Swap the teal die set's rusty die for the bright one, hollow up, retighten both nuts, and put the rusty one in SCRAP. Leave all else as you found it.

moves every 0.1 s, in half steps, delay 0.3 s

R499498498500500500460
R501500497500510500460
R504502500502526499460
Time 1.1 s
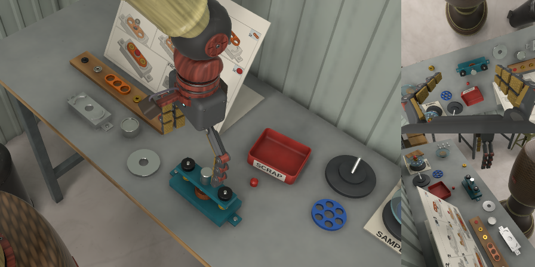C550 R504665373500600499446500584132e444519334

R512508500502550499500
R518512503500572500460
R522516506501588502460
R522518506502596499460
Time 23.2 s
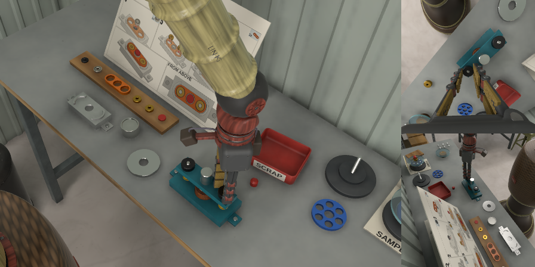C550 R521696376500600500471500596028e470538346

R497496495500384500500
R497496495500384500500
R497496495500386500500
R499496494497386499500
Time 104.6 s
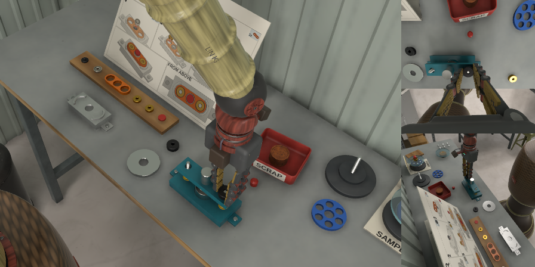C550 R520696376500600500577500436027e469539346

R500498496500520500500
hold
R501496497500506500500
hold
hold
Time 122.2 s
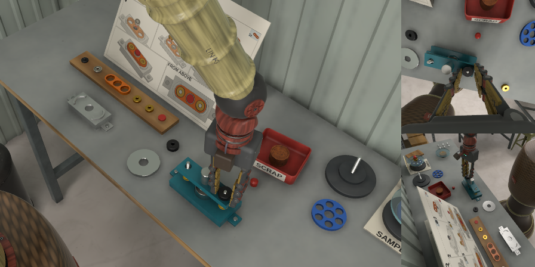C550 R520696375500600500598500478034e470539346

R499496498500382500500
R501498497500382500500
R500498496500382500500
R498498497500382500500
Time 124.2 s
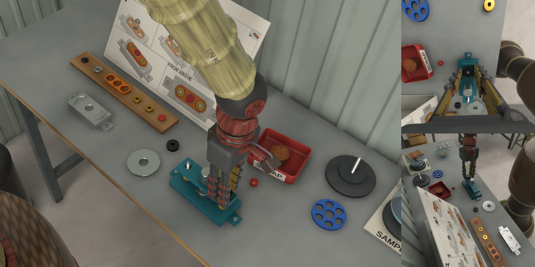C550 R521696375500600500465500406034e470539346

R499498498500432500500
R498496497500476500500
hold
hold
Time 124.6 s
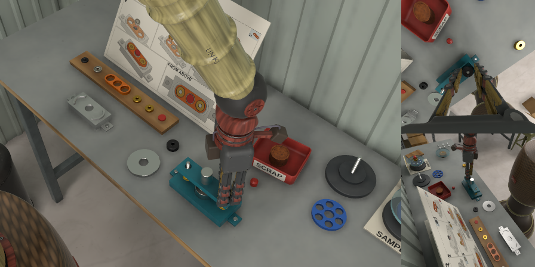C550 R521696375500600500528500404034e470539346

hold
R500498496
hold
hold
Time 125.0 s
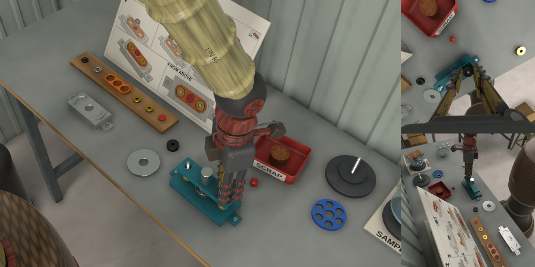C550 R520696376500600500528500404028e469539346

hold
R500498496500548500500
R500498496500596500500
R500498496500616500500
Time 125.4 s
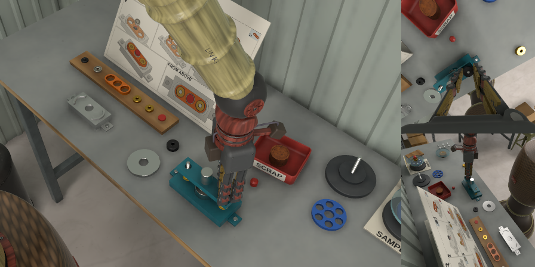C550 R520696376500600500524500403027e470539346

R500498496500618500500
R500498496500618500500
R500498496500618500500
R500498496502618499500
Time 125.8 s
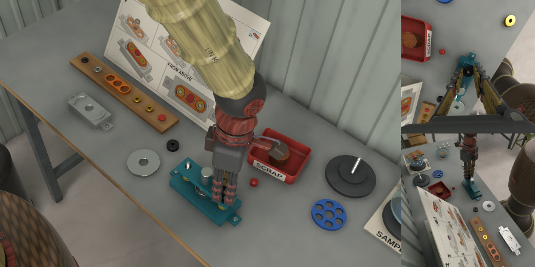C550 R520696376500600500452500412027e469539346

R500498496502618499500
R500498496502618499500
R500498496500618500500
R501498497500618500500
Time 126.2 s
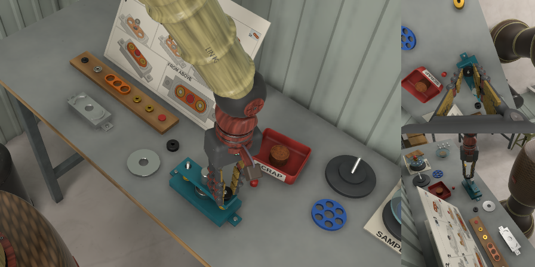C550 R520696376500600500402500481027e470539346

R501498497502618499500
R501498497502618499500
R501498497502618499500
R501498497502616499500
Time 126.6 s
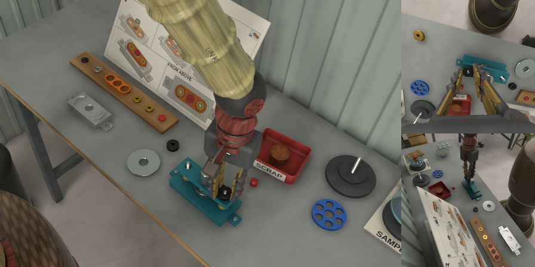C550 R520696375500600500422501563027e469540346

R501498497503616501500
R501498497503618501500
R501498497502618499500
R501498497502616499500
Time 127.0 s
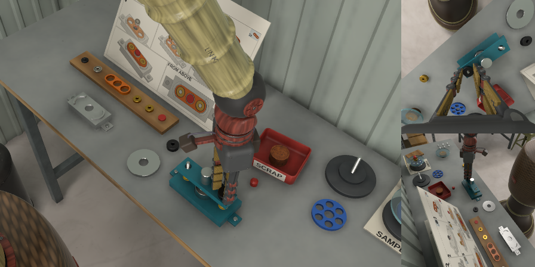C550 R520696376500600499498501600027e470540346

R501498497502616499500
R501498497502616499500
R501498497502616499500
R500498496502608499500
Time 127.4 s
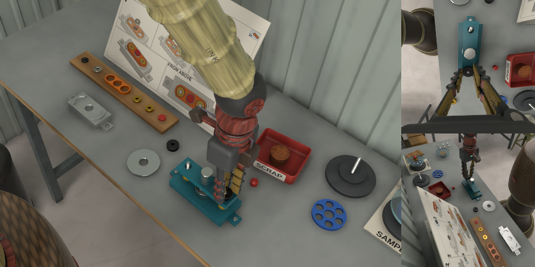C550 R520696376500600500583500556027e470540346

R500498496502596499500
R500498496499586498500
R500498496499578498500
R501498497500568500500
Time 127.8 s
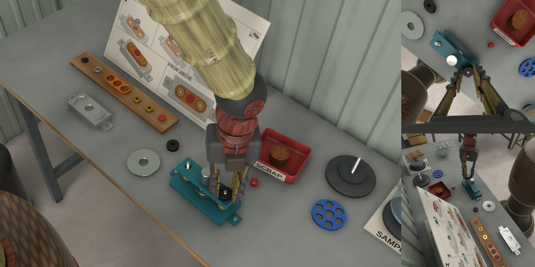C550 R520696376500600500600500491027e470540346

R501498497500558500500
R501498497500536500500
hold
hold
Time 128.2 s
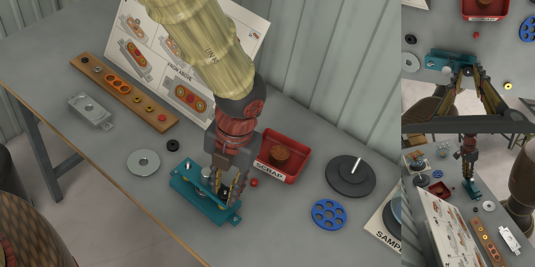C550 R520696376500600500581500441028e470540346

R500498496500502500510
R500498496500502500507
hold
hold
hold
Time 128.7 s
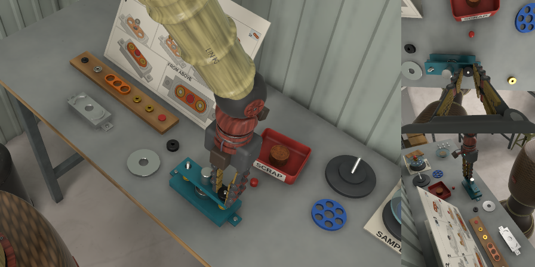C550 R520696376500600500579500439027e470540346

R499496498
R499492498
R499476498502492499500
R497456499502476499508
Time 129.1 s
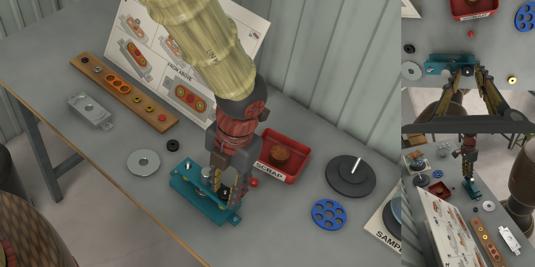C550 R521696375500600500579500438034e470540346

R494436506500448500500
R487428514500422500500
R474444536500408500500
R463468556498402501500
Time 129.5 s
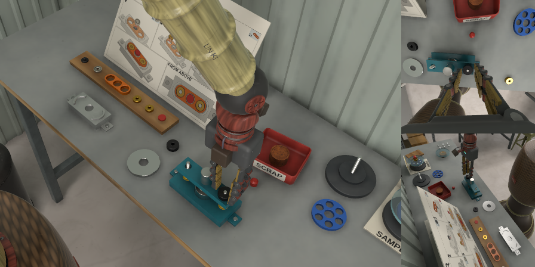C550 R520690376500600500586500449034e465535344

R454488568497402499500
R451496572500402500500
R451498572501402502500
R453496571501402502500
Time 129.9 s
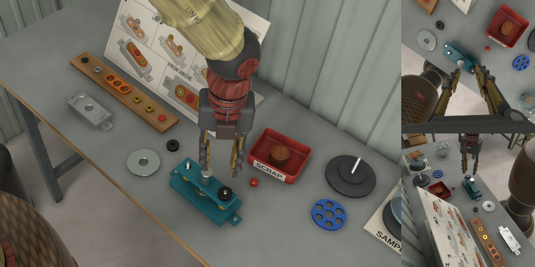C550 R514680385501600500599499517042e458531346

R453496571500402500500
R453498571502402499500
R455508565501402502500
R461522560501402502500
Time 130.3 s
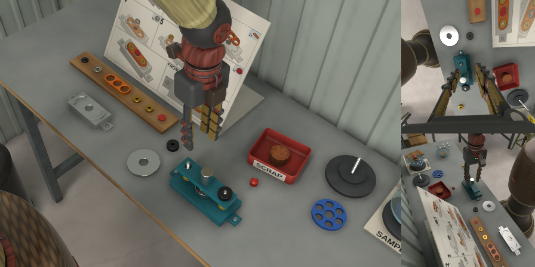C550 R504680401501600499561500579042e453532354

R474548543501402502500
R483570523501402502500
R493580508503404501500
R497576502502412499500
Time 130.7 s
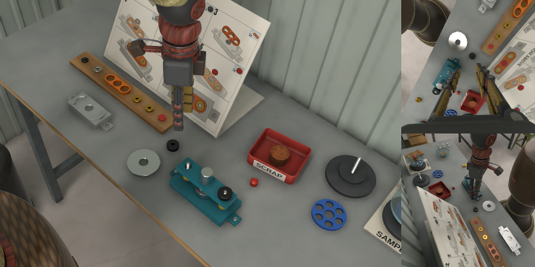C550 R494686416501600499482501598042e453536363

R497560499502430499500
R496542498502452499500
R500520496502474499500
R501504497
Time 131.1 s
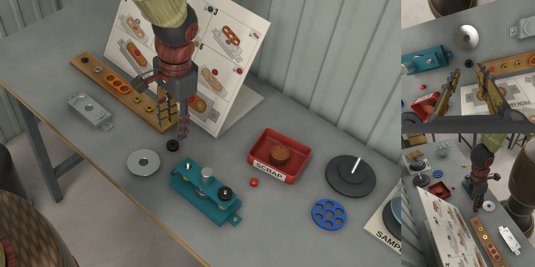C550 R493701418500600499430501572042e458546371

hold
hold
hold
R496512498
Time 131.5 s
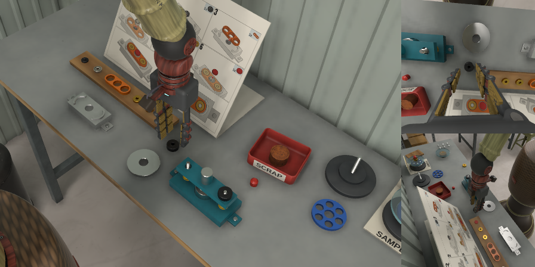C550 R493706418501600500419500559042e459548372

R493526495501500502478
R493530495
R498522497
hold
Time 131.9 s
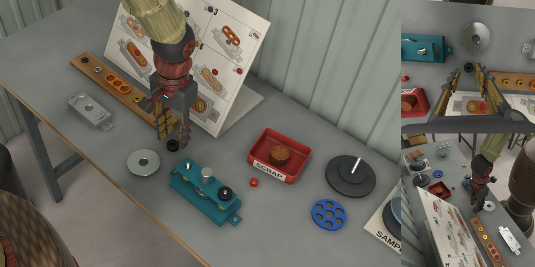C550 R492709418500600500419500559042e459550373

R500500496
hold
hold
hold
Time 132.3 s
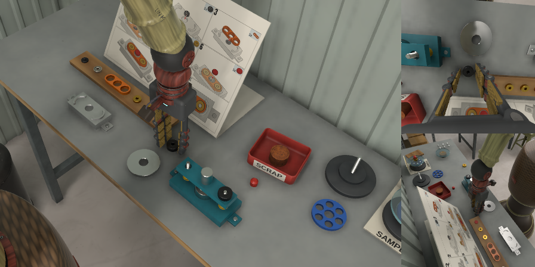C550 R492712417500600500419500559034e460552375

hold
R499482498500484500500
R499464498500464500490
R501450495500436500500
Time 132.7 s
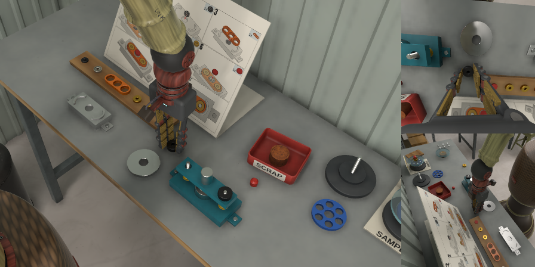C550 R492712417500600500419500559028e461552375

R501444490499412498500
R504442484499400498500
R506442478498396501500
R512446472498396501500
